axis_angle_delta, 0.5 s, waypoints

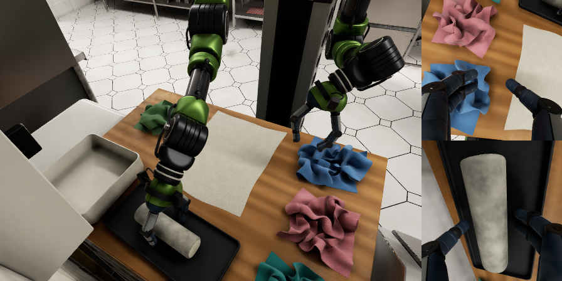R 806 -7 35, 26 0 -97, -96 8 -26, 71, tips 0 -45 146, 12 43 147, -12 43 147. L 463 220 113, 50 -5 -86, 12 -98 13, 44, tips 0 31 145, 12 -30 146, -12 -30 146. Base. Camera 960 251 600, -57 -39 -72, -50 87 -7

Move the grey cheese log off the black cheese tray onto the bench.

right gripper: 5.4; thumb: 0.0 0.9 0.0; index: 0.0 -0.9 0.0; middle: 0.0 -0.9 0.0
left position: 0.0 0.0 0.0; gripper: 4.4; thumb: 0.0 0.0 0.0; index: 0.0 0.0 0.0; middle: 0.0 0.0 0.0
base: 0.0 0.0 0.0
